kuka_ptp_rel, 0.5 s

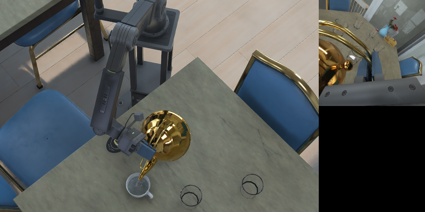R joints 7 51 83 97 77 -3, 545 113 976, 37 93 -7, 64 -20 74, 6. Camera 1130 232 2674, -41 -7 -91, -21 98 2

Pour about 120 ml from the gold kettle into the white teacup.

GRIP(0.0)
